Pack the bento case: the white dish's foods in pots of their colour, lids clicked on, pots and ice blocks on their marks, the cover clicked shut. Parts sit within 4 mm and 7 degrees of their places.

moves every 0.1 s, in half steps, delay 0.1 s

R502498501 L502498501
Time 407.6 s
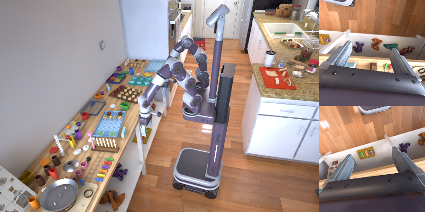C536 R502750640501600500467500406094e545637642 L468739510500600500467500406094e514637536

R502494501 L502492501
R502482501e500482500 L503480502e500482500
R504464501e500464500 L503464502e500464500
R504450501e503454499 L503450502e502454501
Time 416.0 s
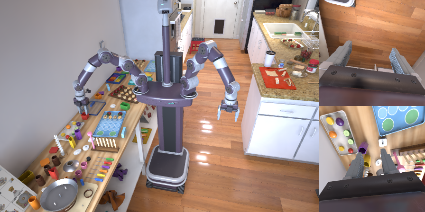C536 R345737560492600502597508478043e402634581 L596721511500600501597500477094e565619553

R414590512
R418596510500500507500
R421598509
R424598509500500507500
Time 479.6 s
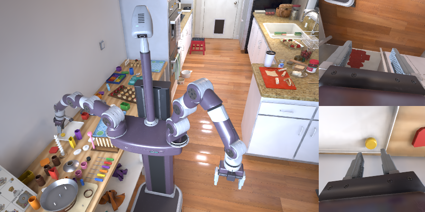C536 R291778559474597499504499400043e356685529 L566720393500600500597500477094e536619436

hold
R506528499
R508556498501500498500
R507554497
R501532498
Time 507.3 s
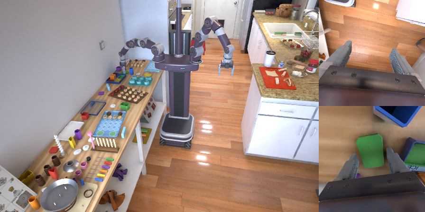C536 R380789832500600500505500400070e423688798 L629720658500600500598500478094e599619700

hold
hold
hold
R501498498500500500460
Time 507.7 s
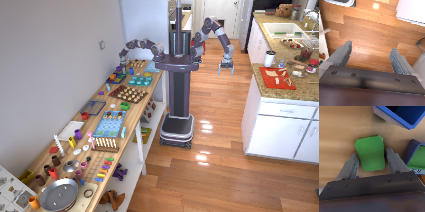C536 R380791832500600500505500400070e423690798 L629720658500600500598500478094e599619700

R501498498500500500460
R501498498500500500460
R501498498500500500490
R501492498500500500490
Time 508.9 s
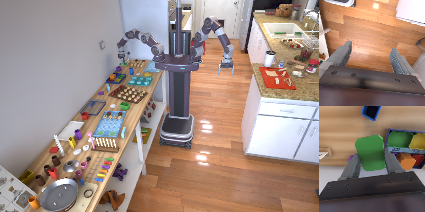C536 R379758824498600501497501400058e426662793 L630720658500600500598500478094e599619700

R494490370498510499500
R494498367498510499500
R494500367498510499500
R494500367498510499500
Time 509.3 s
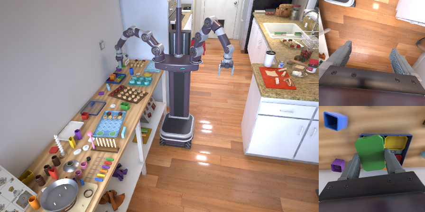C536 R378756797499600501490501401058e425651778 L629720658500600500598500478094e598619700

R494500367497512501500
R493498369497510501500
R494498367497510501500
R495500368497510501500
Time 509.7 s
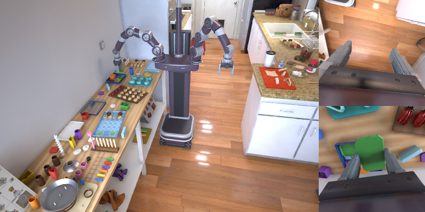C536 R377756769500600501482501402058e424647763 L629720658500600500598500478094e598619700

R499500371497510501500
R504498370497510501500
R516498370497510501500
R529498372498510499500
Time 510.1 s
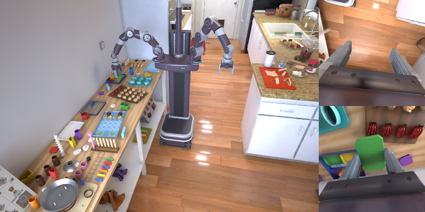C536 R378756745499600501475501403058e423646747 L629721658500600500598500478094e599619700

R538498373498510499500
R542500374497510501500
R544500375497510501500
R546500376498512499500
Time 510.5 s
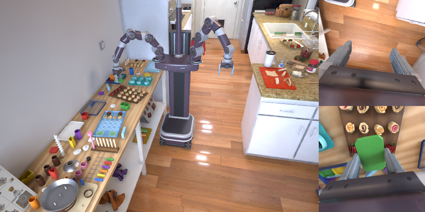C536 R386756715499600501467501406058e427644732 L629721658500600501598500478094e598619700

R546498376497512498500
R546498376496510499500
R546498376497510501500
R545500378498510499500
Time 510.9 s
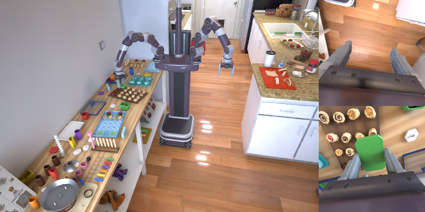C536 R396756690499600501459501409058e433646717 L629721658500600501598500478094e598619700

R546504376498510499500
R543514384497510501500
R534548407497508501500
R525578435498506499500
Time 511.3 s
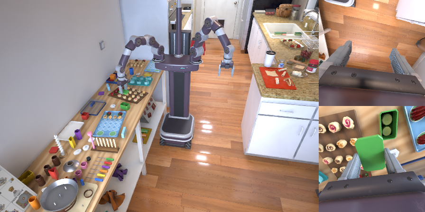C536 R405759665499600501453501412058e439651702 L630721658500600501598500478094e598619700

R512560465498504499500
R502522489497502501500
hold
R502498504
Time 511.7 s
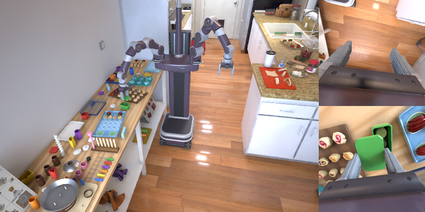C536 R408769658500600501451501413058e439661695 L629721657500600501598500478094e598619700

R501502496
R494524467
R487546440498500499500
R491546453
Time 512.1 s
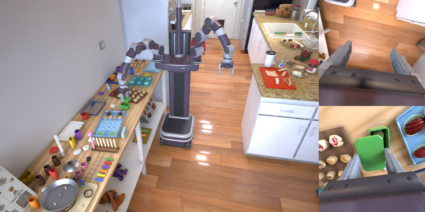C536 R407772654500600501451501413058e439665694 L630721658500600501598500478094e599619700

R495532482
R500524500
R501524503
R501526503
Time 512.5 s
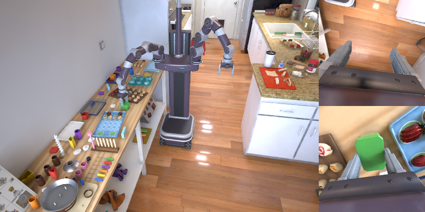C536 R406780649500600500451500413058e438675690 L630721658500600501598500478094e598619700

R502524501
R502524501
hold
hold
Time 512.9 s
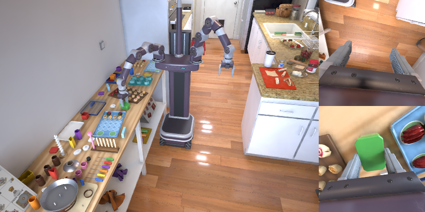C536 R406781649500600500451500413058e438678690 L630721658500600500598500478094e599619700

R501476503
R502432508500498500500
R500398536500482500500
R504398575500466500500
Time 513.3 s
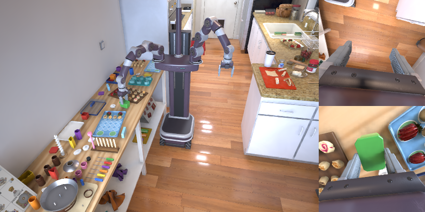C536 R406775649500600500451500413058e438671691 L629721657500600501598500478094e599619700

R498418605500460500500
R491446620503460499500
R482474626503460499500
R475490628503458499500
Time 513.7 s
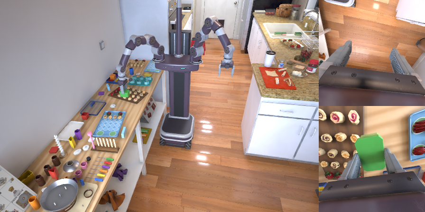C536 R405758672499600499480499402058e439651704 L630721658500600501598500478094e599619700

R474498630503458499500
R476498634503458499500
R476498634503458499500
R476498634503458502500
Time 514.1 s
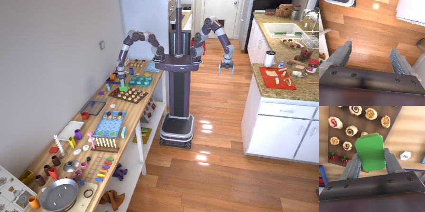C536 R399758696500600499507499400058e435644719 L629721658500600501598500478094e599619700

R476498634503458502500
R475498633502458501500
R476498634503458499500
R475498633504458501500
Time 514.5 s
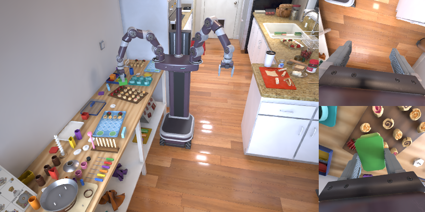C536 R393758727500600498541499409058e430642735 L630721658500600501598500478094e599619700

R476498631504458501500
R477498632503458499500
R476498634502458501500
R475498633503458502500
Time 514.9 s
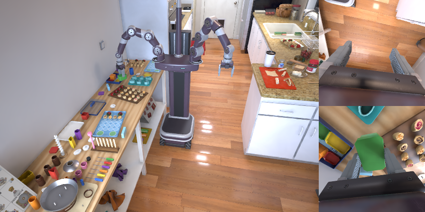C536 R388758750500600499564499423058e427643751 L630721658500600501598500478094e599619700

R477498632504458501500
R477498632503458499500
R476502631502460501500
R472514626502460501500
